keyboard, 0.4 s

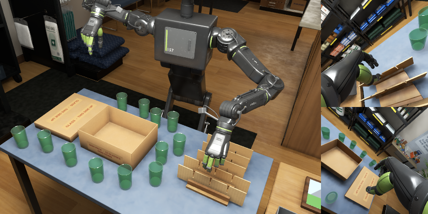R -280 579 1216, 0 100 0, -38 0 -92, 42, tips 15 8 125, 16 86 126, 6 44 74, -10 40 66, -21 39 60. L 216 823 749, 0 100 -3, 46 3 89, 23, tips 15 -27 125, 24 -65 126, 6 -66 125, -10 -40 67, -21 -39 60. Base. Camera 981, 2 60 80, 100 -3 0

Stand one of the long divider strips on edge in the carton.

L> d32 f26 s20 e1 x3 thumb 0 -3 0 index 0 0 -1 ring 0 0 -1 little 0 0 -1
